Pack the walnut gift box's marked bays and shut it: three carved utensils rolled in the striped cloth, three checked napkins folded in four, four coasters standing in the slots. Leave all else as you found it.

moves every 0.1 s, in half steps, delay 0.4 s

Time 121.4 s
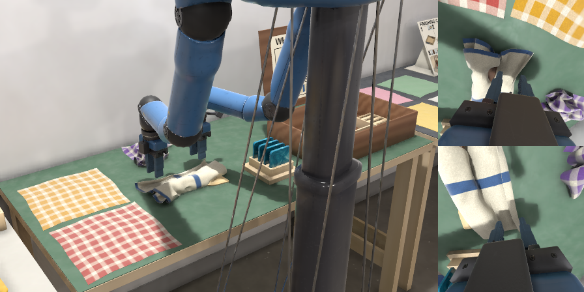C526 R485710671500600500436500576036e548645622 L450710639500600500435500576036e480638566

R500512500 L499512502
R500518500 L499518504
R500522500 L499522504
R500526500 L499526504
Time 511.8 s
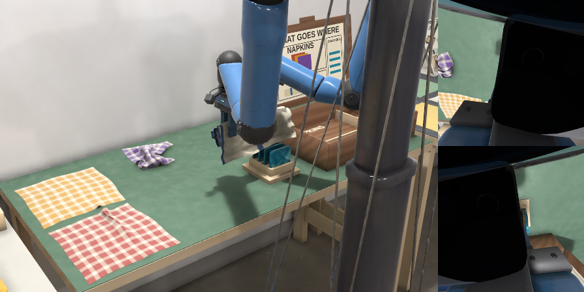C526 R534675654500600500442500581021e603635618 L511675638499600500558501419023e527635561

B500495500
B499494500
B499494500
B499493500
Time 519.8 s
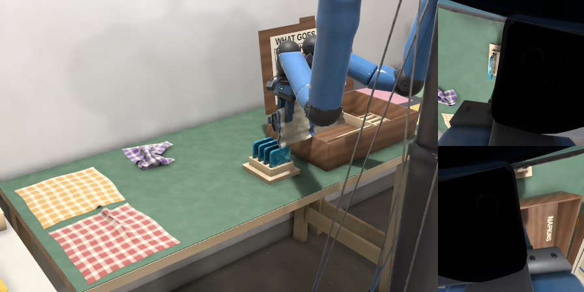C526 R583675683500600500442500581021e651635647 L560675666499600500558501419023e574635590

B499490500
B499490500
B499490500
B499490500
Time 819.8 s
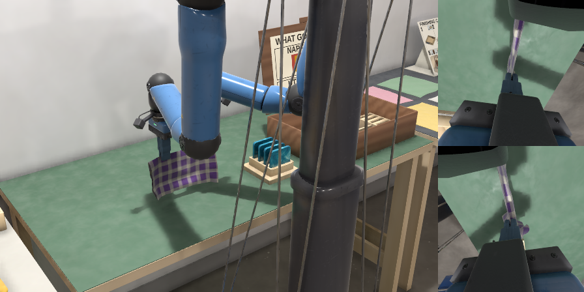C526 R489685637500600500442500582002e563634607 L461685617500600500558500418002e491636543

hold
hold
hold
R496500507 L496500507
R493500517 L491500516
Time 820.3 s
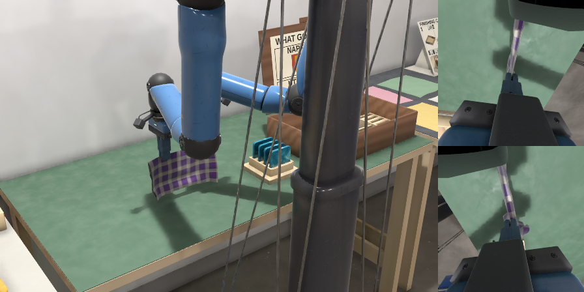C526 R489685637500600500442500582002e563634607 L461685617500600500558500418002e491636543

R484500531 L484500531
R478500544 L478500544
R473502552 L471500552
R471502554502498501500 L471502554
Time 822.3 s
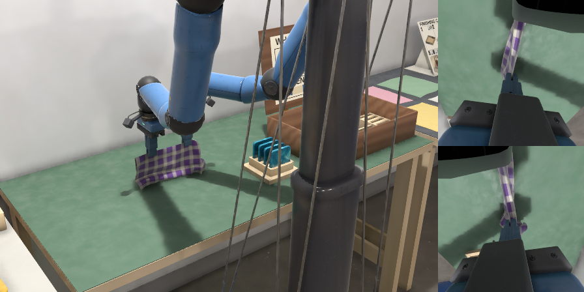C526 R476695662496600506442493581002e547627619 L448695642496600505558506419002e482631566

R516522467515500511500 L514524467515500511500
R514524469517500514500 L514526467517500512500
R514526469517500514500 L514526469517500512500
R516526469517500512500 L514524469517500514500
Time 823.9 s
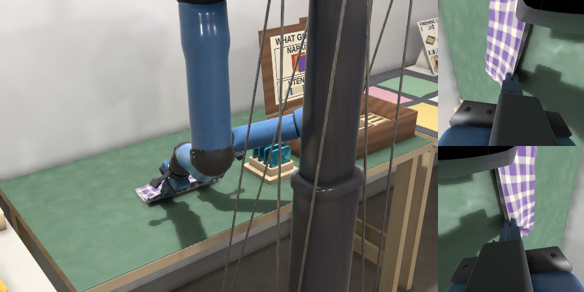C526 R488716637465579550454439565002e581637599 L460716617465580549546560435002e499635518

R503502497502500501500 L503502497502500501500
hold
R500500500
hold
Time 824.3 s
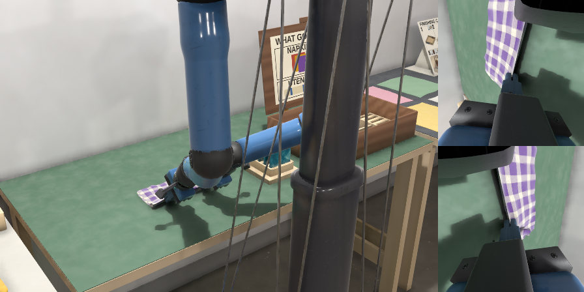C526 R491719633461574555457432560002e584637599 L463718614461574555543567440002e498634514

hold
hold
L498500499
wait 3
R502500501500500500516 L498498499499500502516
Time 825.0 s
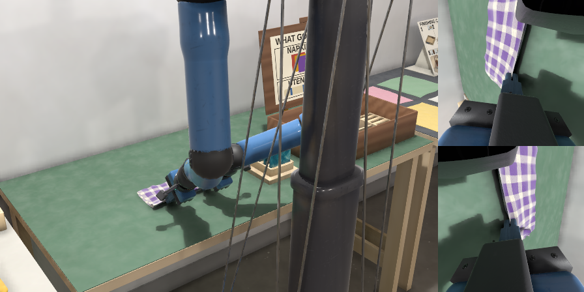C526 R491719633461573556457432559002e584637599 L463719613461574555543568440002e498634514

hold
L501500498
hold
R501498498
hold
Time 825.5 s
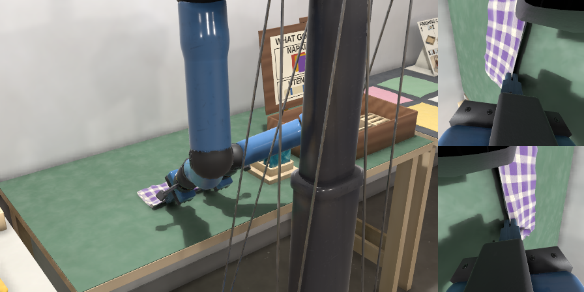C526 R491719633461573556457432560002e584637599 L463719613460573555543568440002e498634514

hold
R501500498 L503498499
R503500497 L504498495
R506498494 L504498493
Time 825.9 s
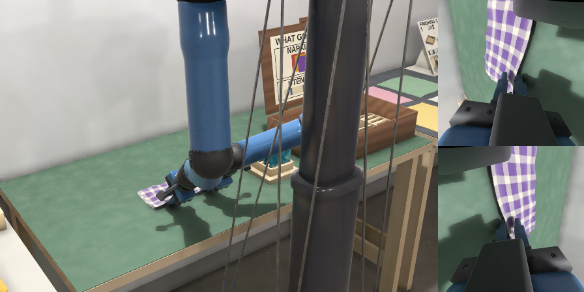C526 R491719633461573556457432560018e584637599 L463719613460573555542568440018e498634514

R507496492 L507498492
R507494490 L509494490
R508492488 L507492490
R505490489496500499500 L505494491
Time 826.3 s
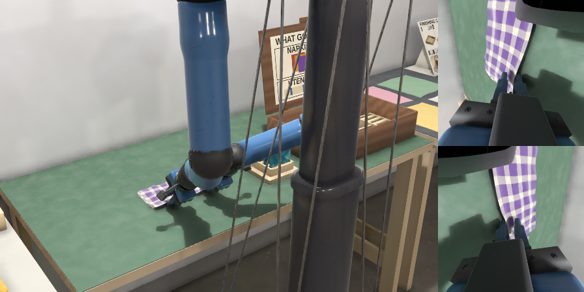C526 R491719633461573556457432559018e584637599 L463719612460573555543568440018e498633513

R507484492491502495503 L505492491
R507476490486504491500 L505486489
R505472489481510492508 L505482485499500497504
R499474496478520497500 L503480482497500497500
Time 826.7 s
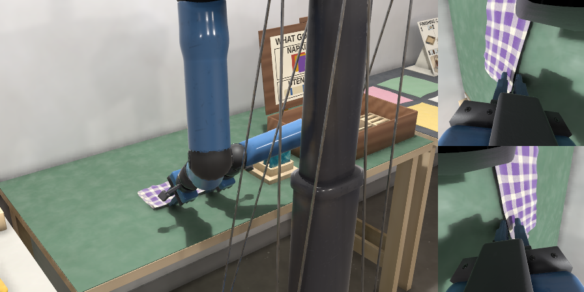C526 R493718630461573556457432559018e586637599 L465718610460573555542568440018e497633511

R496478501477526499513 L498478480493500496508
R493480502475528499500 L493476483490500493500
R492482504475528499505 L490474484488500490504
R492480504477528499500 L488474484486500490500
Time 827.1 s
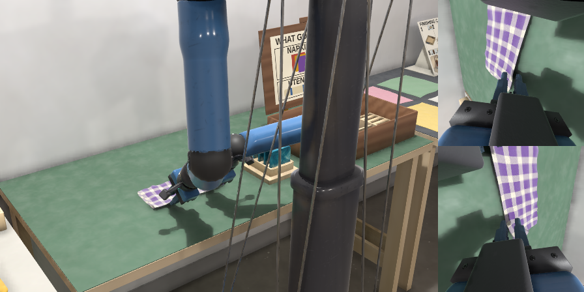C526 R494713628466580549457440568018e589636599 L466715608461574555543567440018e498632507

R492480504477528499505 L486474485486500491504
R493480502477528501500 L485474487488500492500
R491480501477528501504 L486474485488500490504
R489482503477528499500 L486474485488500490500
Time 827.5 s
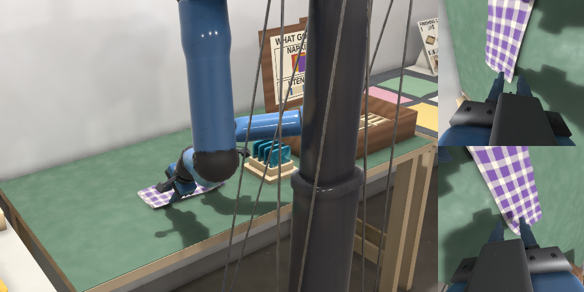C526 R493709628476589539473455585036e585637599 L465710604465579549546561435030e501630504

R486486504480528498503 L483474488488500492503
R482492505486532498500 L481474492486500491500
R477496507490534499500 L479476494486500491500
R476498509490536499500 L478478495488500492500
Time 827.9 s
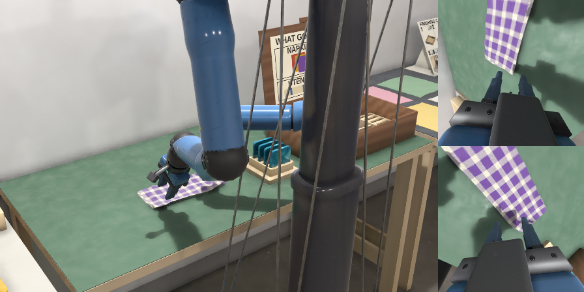C526 R492704629483595527493471595045e580637600 L462704600471586541550551430038e506630505

R477498507490536499504 L477478499488500492503
R477498506490534499500 L477478501488500492500
R477498507490534499503 L476476503488498492500
R477498507490534497500 L476478503488498492500
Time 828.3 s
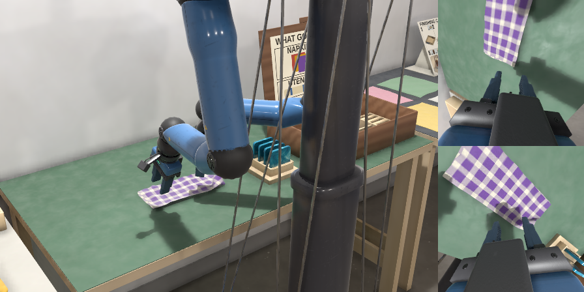C526 R488702630489598519516483597048e572636601 L458698598477592533553540425041e508631510

R475498507490534497500 L476478503488500492503
R475498505490536499500 L476478503488500492500
R475498505490536499505 L476478503488500492500
R475498507490534499500 L477478501488500490500
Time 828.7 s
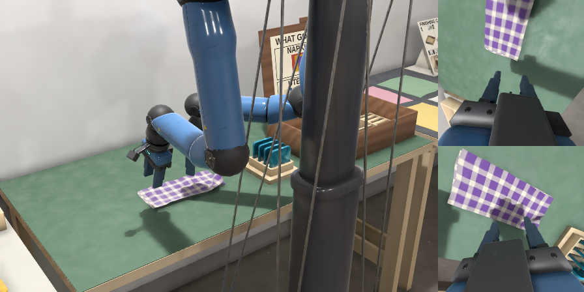C526 R482702632494599514541490590055e563634604 L453693598483595524555530422044e506634517

R477498506490532499500 L479478502490500493503
R480498504492528500500 L480480502490500493500
R482498503494522500500 L485484502492500493500
R489498503496514499500 L489490501495500496500
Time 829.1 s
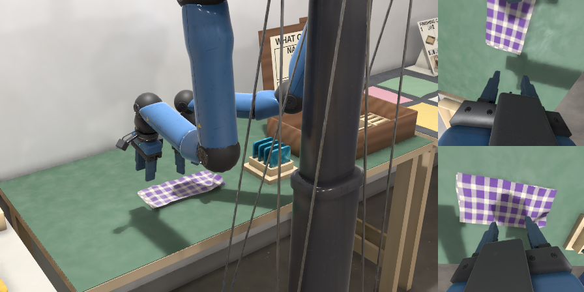C526 R477702633499600507564496576060e554632607 L447688599489598515557519420047e502636526

R495498503498508499503 L496494501
hold
hold
hold
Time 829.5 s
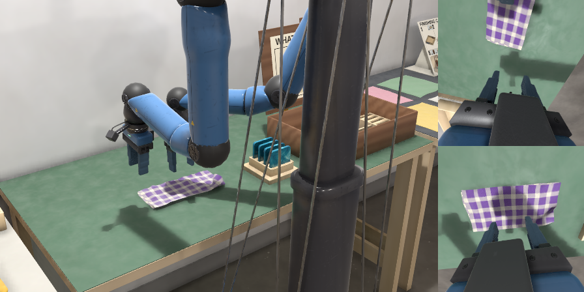C526 R472701634500600501579500561060e548629610 L443684600494600508558510419050e496637534

hold
hold
hold
R501502498
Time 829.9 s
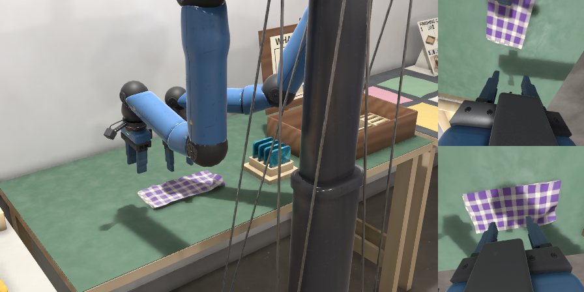C526 R472701635500600500581500558063e546629611 L442683600495600507558509419050e496637535

R501508498
R502514501500502500500
R502520501
R502526501500502500500
R502530501500502500500
R502530501500504500500
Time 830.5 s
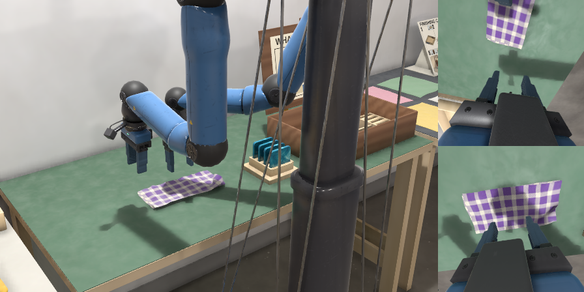C526 R472702634500600500581500558063e546629611 L442683600495600507558509419050e496637535

R502530501
R502530501502502501500
R502530501502502501500
R502530501499502502500
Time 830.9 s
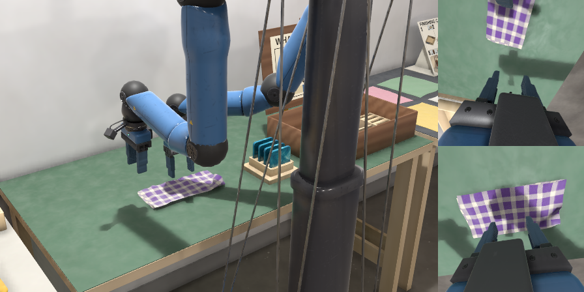C526 R472708635500600500582500557063e545628611 L442683600495600507558509419050e496637535

R502530501
R502528501
R500522500
R500514500
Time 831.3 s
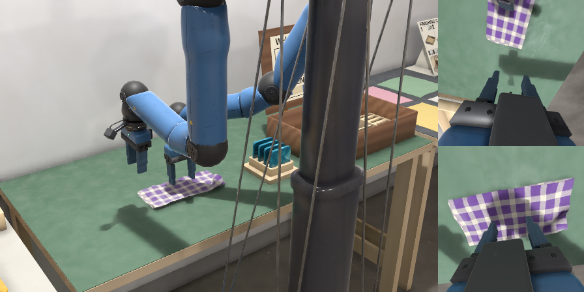C526 R472715635501600500583499555063e543627612 L442683600495600507558509419050e496637535

R500508500
R500504500
R503504499500500500497
R503504499500500500509
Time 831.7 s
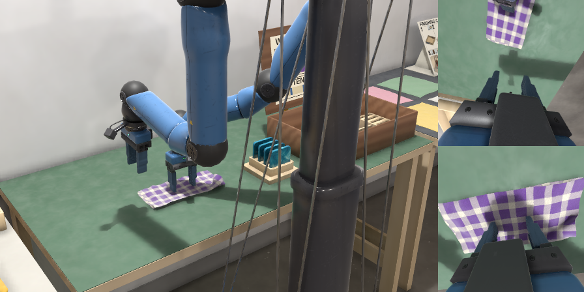C526 R473721635500600500584500555063e540625613 L442683600495600507558509419050e496637535

hold
hold
hold
hold
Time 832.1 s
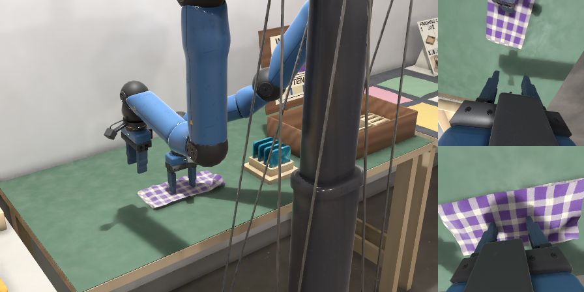C526 R473722635500600500584500555063e539625613 L442683600495600507558509419050e496637535

L500500500
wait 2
R502504501500500500495
R504504501
R504504501500500500494
R504504501
R506504502500500500494
hold
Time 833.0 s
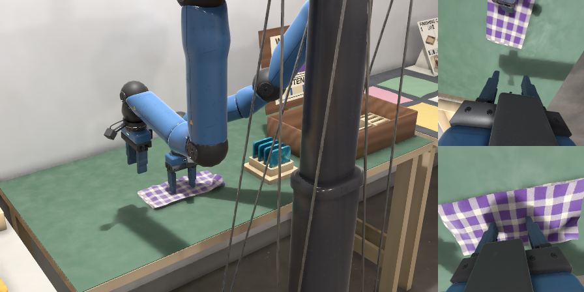C526 R472722635500600500584500555062e539625613 L442684600495600507558509419050e496637535

R506504502499500497494
hold
R504504501500500500494
hold
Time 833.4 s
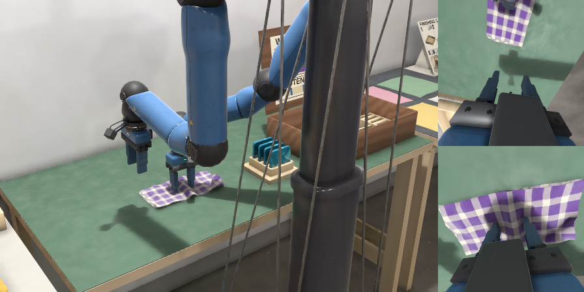C526 R473722635499600501584500555050e540625613 L442684600495600507558509419050e496637535

R506504502500500500494
hold
R506504502500500500494
hold
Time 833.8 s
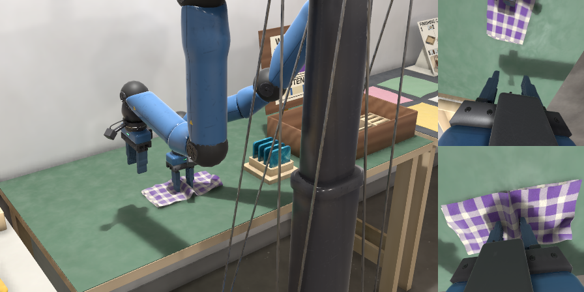C526 R473722636500600500584500555038e540625613 L442684600495600507558509419050e496637535

R504504499501500498495
R504504499
R504504501500500500495
R506504502
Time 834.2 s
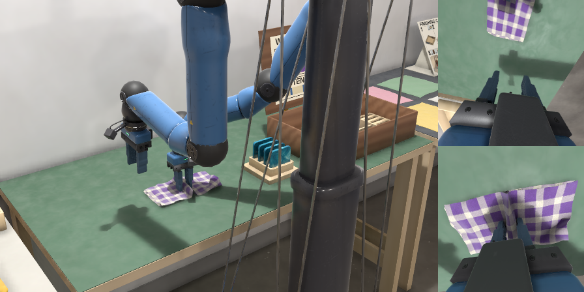C526 R474722636499600500584500554026e541626613 L442683600495600507558509419050e496637535

R506504502500500500494
R506504502
R506504502500500500496
hold
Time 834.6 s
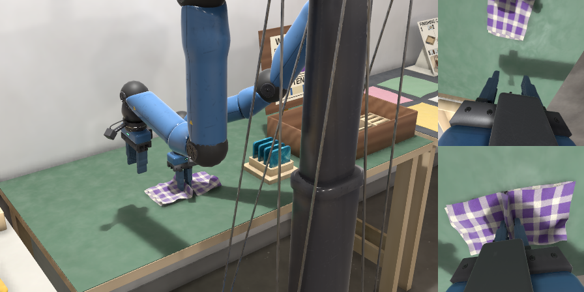C526 R474722636500600500584500554017e541626613 L442684600495600507558509419050e496637535

R506506500499500497497
hold
R502504501500500500497
hold
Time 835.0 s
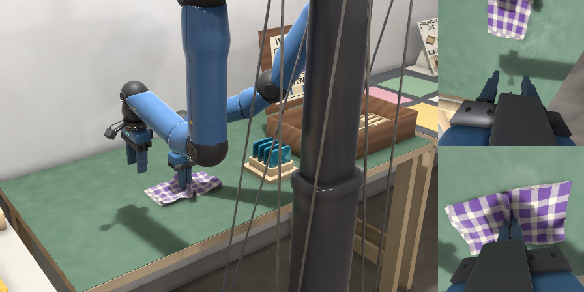C526 R474722637499600500584500554007e542626613 L442683600495600507558509419050e496637535

hold
R502504501500500500504
hold
hold
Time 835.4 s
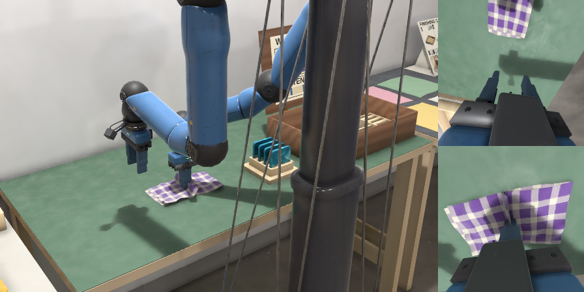C526 R475722637500600500584500554002e542626613 L442684600495600507558509419050e496637535

R502500501
R502498501
R502490501
R503482499500498500500
R501474498
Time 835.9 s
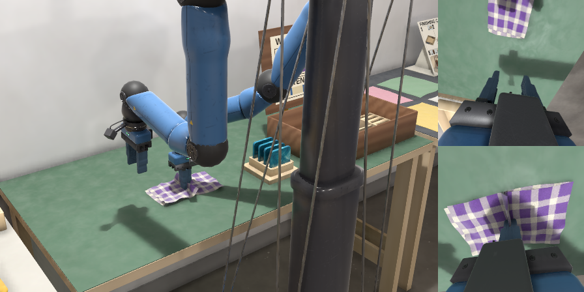C526 R475722637500600500584500554002e542626613 L442683600495600507558509419050e496637535

R500470500
R500468500
R500466500
R497464501501498498500
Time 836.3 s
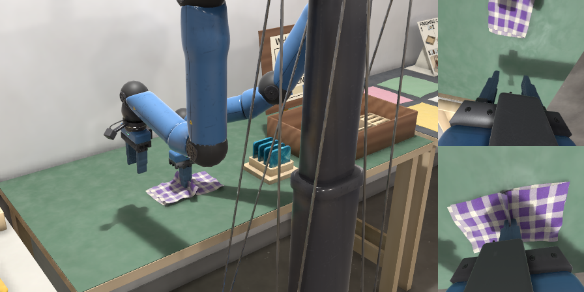C526 R475719637500600500584500555002e544627613 L442684600495600507558509419050e496637535

R499462502
R500458500500498500500
R502456501
R501452503500498500500
